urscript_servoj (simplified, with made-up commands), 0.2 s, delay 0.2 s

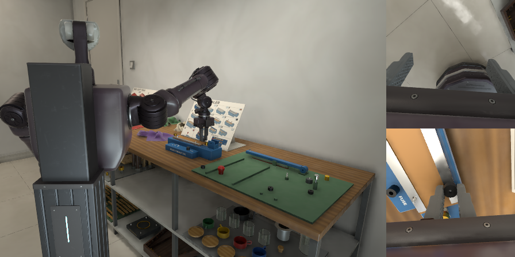R joints -57 135 34 67 -70 33 78, 555 -462 844, 0 0 -100, 47 -88 0, 19. L joints 23 -5 7 77 -37 -102 32, 554 185 648, 0 0 -100, 0 -100 0, 110. Torso joints 580. Base. Camera -831 -309 1237, 97 -7 -23, -6 -100 2
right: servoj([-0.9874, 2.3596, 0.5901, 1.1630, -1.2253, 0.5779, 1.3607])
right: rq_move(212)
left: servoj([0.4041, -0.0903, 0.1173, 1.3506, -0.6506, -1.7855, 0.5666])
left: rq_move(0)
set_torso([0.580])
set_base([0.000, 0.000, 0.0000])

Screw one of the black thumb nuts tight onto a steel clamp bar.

right: servoj([-0.9854, 2.3581, 0.5918, 1.1684, -1.2222, 0.5712, 1.3652])
right: rq_move(177)
left: servoj([0.4034, -0.0906, 0.1180, 1.3521, -0.6510, -1.7862, 0.5664])
set_base([0.000, 0.000, 0.0006])
